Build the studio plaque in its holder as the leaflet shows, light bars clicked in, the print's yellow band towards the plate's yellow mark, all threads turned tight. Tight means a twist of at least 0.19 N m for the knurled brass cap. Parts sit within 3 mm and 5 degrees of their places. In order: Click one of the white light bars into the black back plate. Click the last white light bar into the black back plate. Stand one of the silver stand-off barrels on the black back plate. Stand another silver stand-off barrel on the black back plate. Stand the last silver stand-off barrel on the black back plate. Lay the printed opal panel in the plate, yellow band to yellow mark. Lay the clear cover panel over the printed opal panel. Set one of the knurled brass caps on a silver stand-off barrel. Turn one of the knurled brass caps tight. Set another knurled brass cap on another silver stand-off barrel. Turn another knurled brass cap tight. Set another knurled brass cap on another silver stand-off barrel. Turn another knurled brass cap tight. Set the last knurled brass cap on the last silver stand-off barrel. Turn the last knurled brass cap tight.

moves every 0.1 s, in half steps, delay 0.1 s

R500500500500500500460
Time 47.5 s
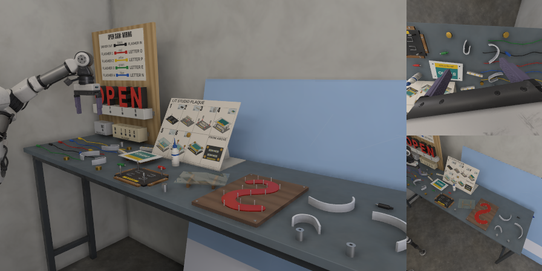C512 R374550598500600500410500544110e294534585

R506508508500492500460
R514520521500482500460
R527538538500466500460
R540554553500452500460
R550566565500442500462
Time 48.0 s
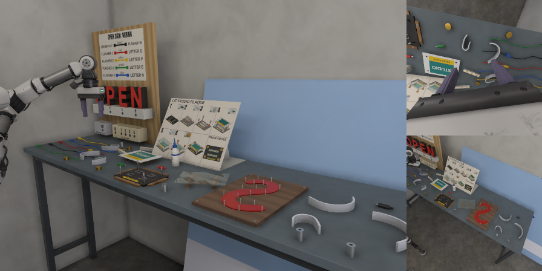C512 R378555603500600500404500529069e296535585

R554572572500436500500
R556574575501432498500
R557576575501430498500
R554574572503434499500
R549574564502442501500
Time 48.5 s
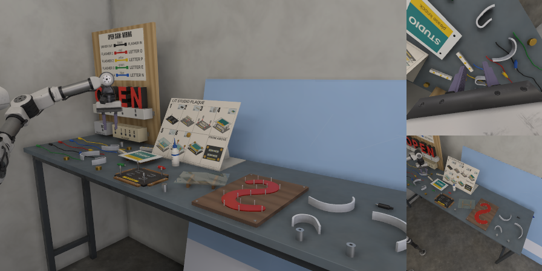C512 R392574621500600499404500472038e308540590

R536568550500456500500
R525564533501470498500
R515560520503482499500
R508558509503490499500
R503554505
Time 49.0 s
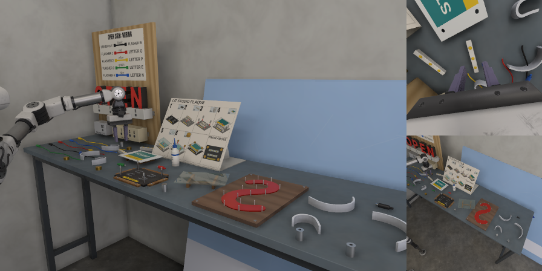C512 R399590630500600500416500445038e317547593

R499548502
R500534500
hold
R500502500
hold
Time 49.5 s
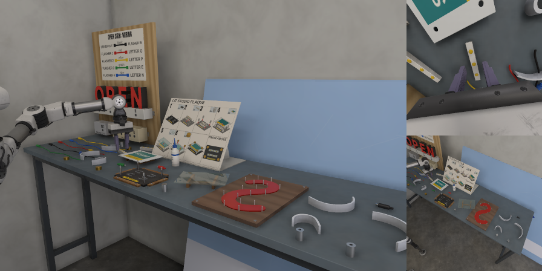C512 R399599631500600500417500444038e315552595

R500500500
R500502500
R503512499
R503520497500502500500
R503524497
R501522498
R500514500
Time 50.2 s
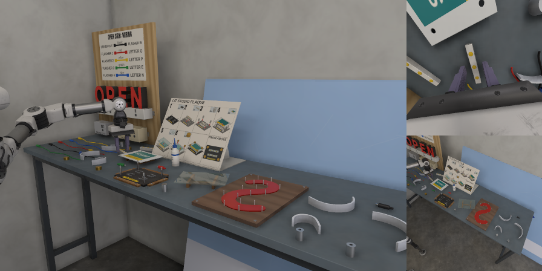C512 R400602630500600500416500445038e315553596

hold
R500500500500500500462
hold
hold
hold
hold
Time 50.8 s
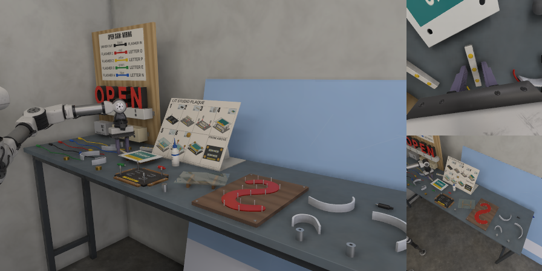C512 R400604630500600500416500445034e315554596

hold
hold
hold
R500476500
R500452500
R501426496
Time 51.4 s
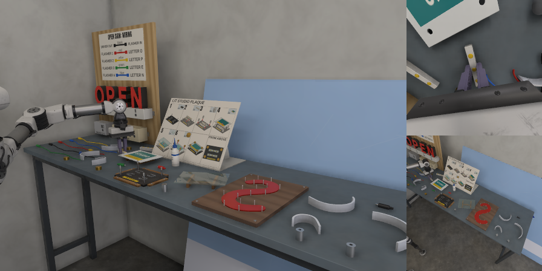C512 R400603630500600500417500445013e315553596

R506416489e519458481
R521424463500498500500
R535442431499494502500
R546470405499492502500e523494495
R554488393500490500500
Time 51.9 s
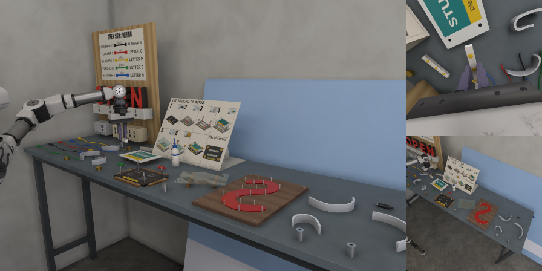C512 R403585623500600500418500443013e319544592

R556502388498490499500
R556500386498490499500e539508496
R556500386500490500500e547512497
R557502388500490500500
R558500386500490500500
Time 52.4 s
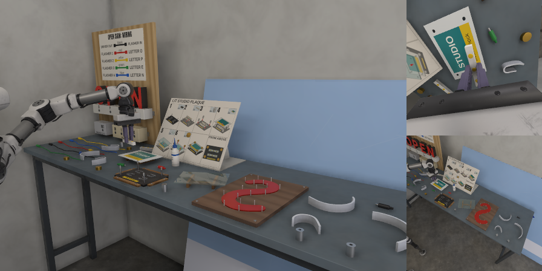C512 R417584595500600500423500436013e328545591

R556500388498490499500
R556500388498490499500e568512480
R556500388498490499500e573516477
R556502388500490500500
R554502393500490500500
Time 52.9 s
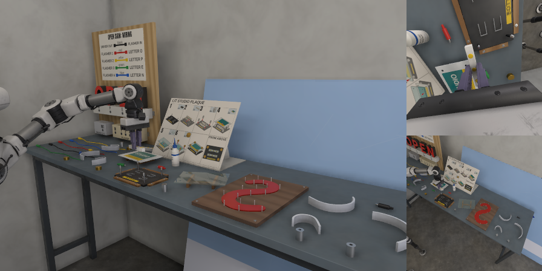C512 R431584566500600500429500430013e344546585

R544514409500492500500
R534530433500494500500
R522546459
R511554478499498497500
R502554492
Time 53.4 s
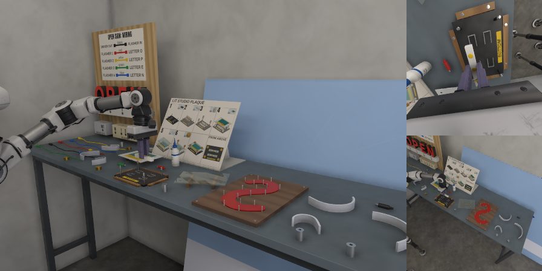C512 R441589546500600500433500425013e357546578

R500546500
R500528500500500500500
R500512500
hold
hold
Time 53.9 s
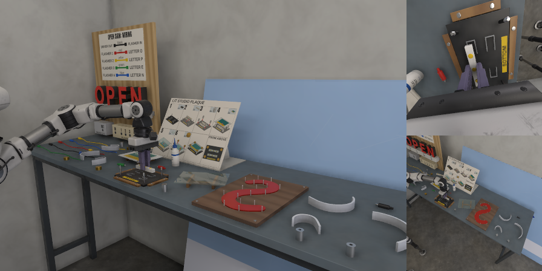C512 R441598545500600500434500425013e357550580

R499506496
R499512491
R501512492501502498500
hold
R500500500500500500500
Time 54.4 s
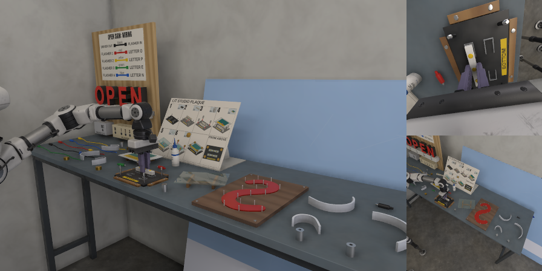C512 R441600543501600500433501426013e358551580

hold
hold
R499502502
R499504502
R499508502
R500510500
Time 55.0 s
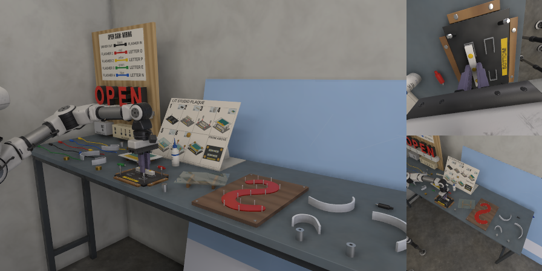C512 R441601544501600500433501425013e357551580

R500512500
R500514500
R500518500
R500522500
R500524500
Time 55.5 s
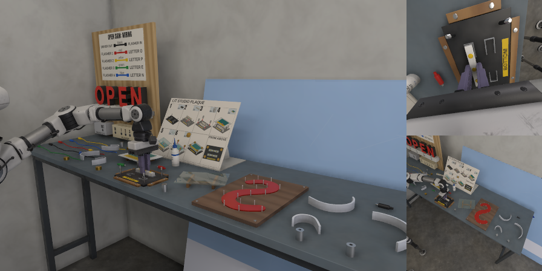C512 R441602544501600500433501425013e358551581

R500522500
R500512500
R500504500
R500502500
hold
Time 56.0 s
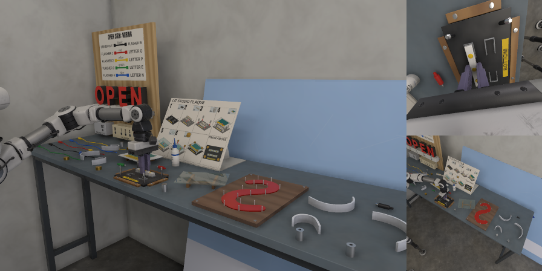C512 R441602544501600500433501425013e358552581

hold
R500502500500500500512
hold
hold
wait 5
R500478500
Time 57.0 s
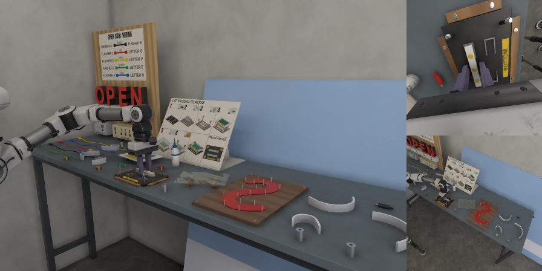C512 R441602544501600500433501425025e357552581

R499454502
R495428503500496500500
R487420506500488500540
R462432526500466500540e471484512
R435452544499442502540e441492531
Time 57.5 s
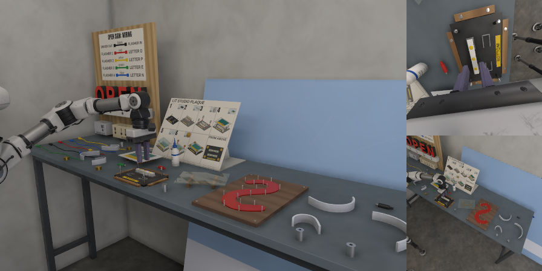C512 R439588545501600500438501422025e356546579

R413478562499422502540e413488541
R401492565499412504540e403498546
R396500567499408504535e395504544
R397502570499408504500e388496533
R395502569501408504500e387494524
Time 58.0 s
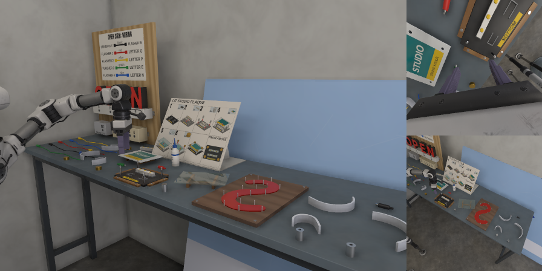C512 R417584561499600500504500400072e335545588

R399500566499410504500e392508522
R409502561499418502500e401510514
R422502552499428502500e413498503
R441500540501446503500e434490495
R458500526499464502500
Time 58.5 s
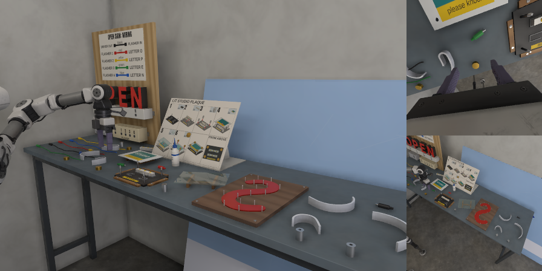C512 R394584576499600498569499427073e309545593

R479500514499482502500
R492500506
hold
hold
B501499499
B503495497
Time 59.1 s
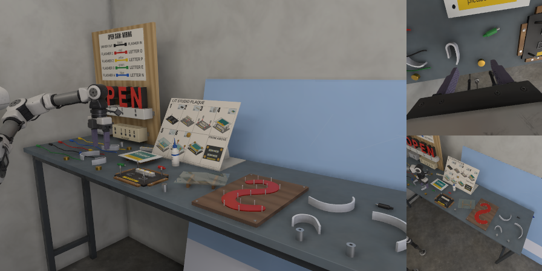C512 R390584578498600498577500436073e302544592

B506489494
B510482490
B513477487
B516472484
B518467481
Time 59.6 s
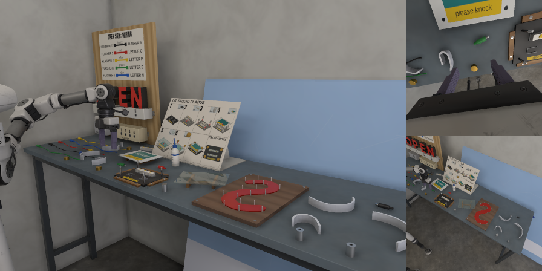C512 R400584576498600498575500434073e313544592

B521462479
B523459477
B524457476
B524455474
B525454474
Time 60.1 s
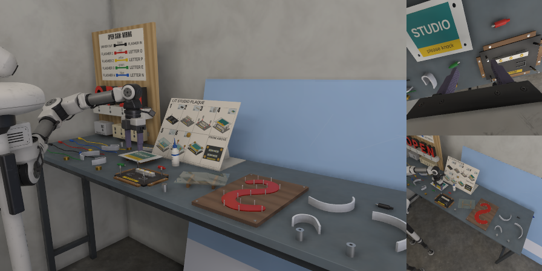C512 R431584568498600498570500428073e345544590

B525454474
B525456475
B524457475
B522459477
B520462479
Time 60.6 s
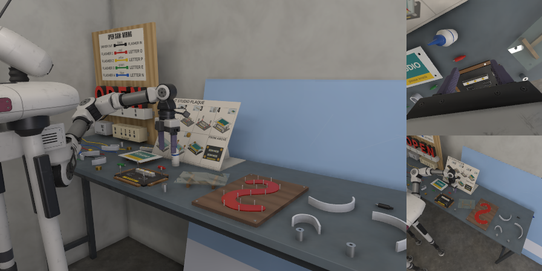C512 R466584555498600498563500422073e383544585

B518467481
B516472483
B514477486
B510482490
B507488494
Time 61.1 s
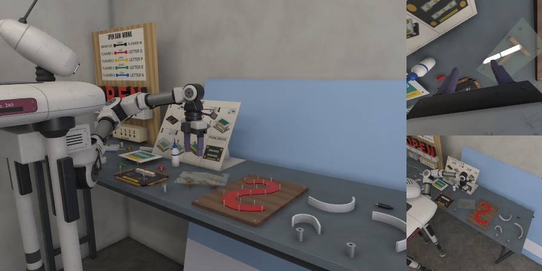C512 R491584544498600499558500418073e409544579

B503495497
hold
hold
hold
hold
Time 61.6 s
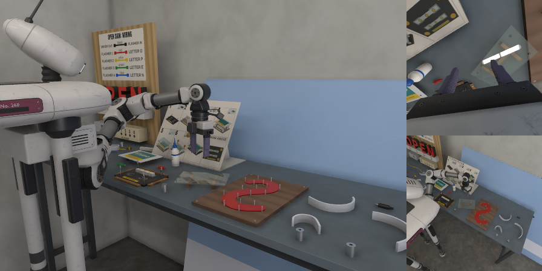C512 R495584541498600499557500418073e414544577

hold
R478500510500490500500
R451500520500476500500
R419500535500462500500
R400500543500452500500
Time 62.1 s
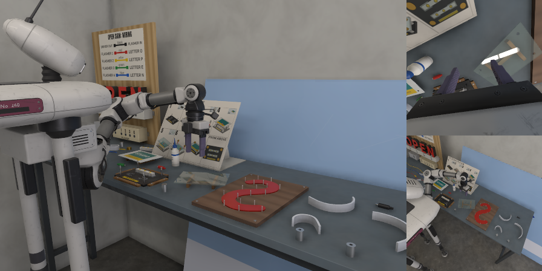C512 R489584544498600498565500424073e409544578

R385500549497444501500
R378500551497440501500
R376500552499438502500e358510473
R376500552499438502500
R377500555499440502500
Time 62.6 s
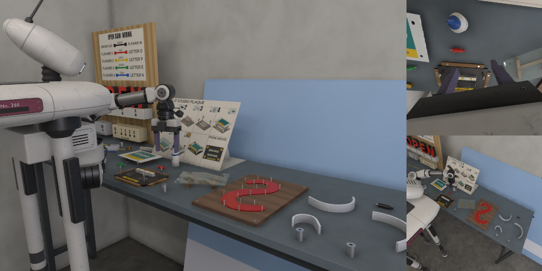C512 R459584557500600497594499465073e375544575

R383500561499440502500
R411500587499440502500
R440500613497438501500
R459500627497438501500
R464500631500440500500
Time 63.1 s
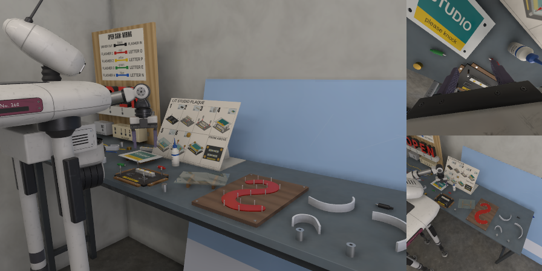C512 R437584578501600495598500517073e350547563

R463498633502440501500e504498501
R463498633502440501500e512512514
R463500633500440500500e519522525
R464504631500440500500e524522529
R467516622502444501500e527516528
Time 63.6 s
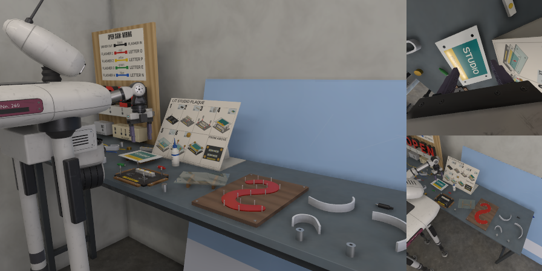C512 R427584611504600495576500565073e351549565

R473530603502452501500
R483542566502470501500
R495542534500486500500
R517518520498492493500
R531492521494490487500
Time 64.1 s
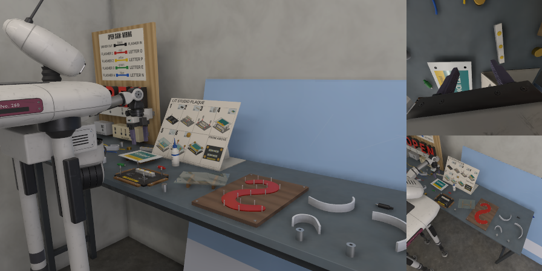C512 R423592629505600496554501584073e355553570

R524492523496492492500
R511512525503496505500
R500530532510498516500
R496536539514498521500
R493534542513498523500
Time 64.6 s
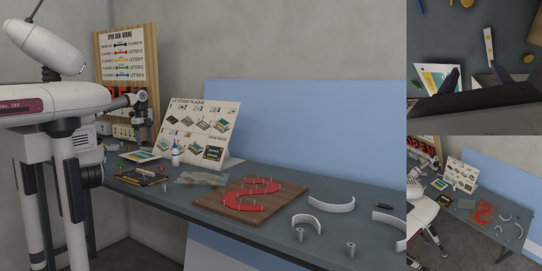C512 R426594636504600498550500587073e361554574

R494530538512498521500
R497518522508500513500
hold
hold
R500510500
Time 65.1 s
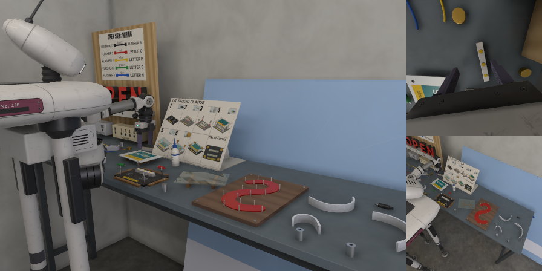C512 R426599642492600505549500587073e366554576

R502520501
R500526500
R500522500
R500514500
hold
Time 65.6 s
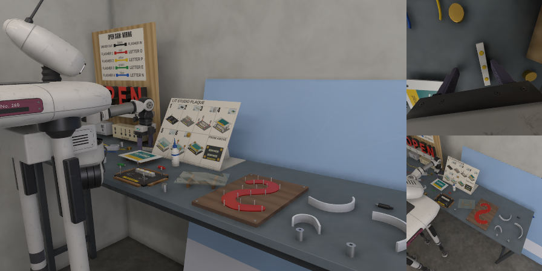C512 R426604642492600505550500587073e365555576

hold
R501500498500500500460
R501500498500500500460
R500500500500500500460
hold
R500500500500500500460
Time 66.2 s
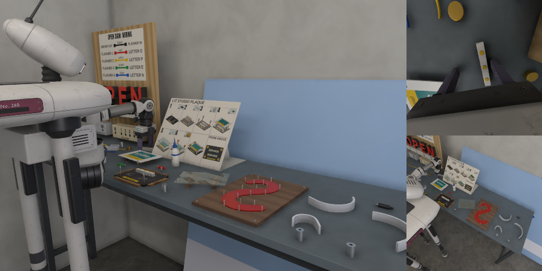C512 R426604642492600505550500587067e365556576

R500500500500500500460
R500500500500500500462
hold
hold
hold
